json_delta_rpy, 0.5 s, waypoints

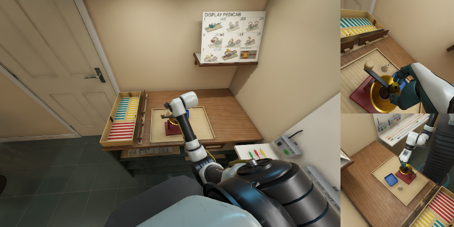R 498 -283 1002, 0 1 -100, 98 -19 0, 30, tips 16 24 124, 24 69 125, 5 69 124, -10 41 61, -22 40 54. Camera 63 -36 1551, 61 -27 -74, -41 -91 0

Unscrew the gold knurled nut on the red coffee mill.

{"arm": {"position": {"x": -0.1, "y": 1.1, "z": -0.2}, "rotation": {"roll": -0.4, "pitch": 0.4, "yaw": -62.6}, "grip": 0.25, "thumb": {"thumb_x": -0.8, "thumb_y": 4.9, "thumb_z": 0.0}, "index": {"index_x": 0.0, "index_y": -5.1, "index_z": 1.0}, "middle": {"middle_x": 0.9, "middle_y": -4.0, "middle_z": 0.9}, "ring": {"ring_x": 0.0, "ring_y": -0.8, "ring_z": 5.2}, "little": {"little_x": 0.4, "little_y": -1.6, "little_z": 5.7}}}
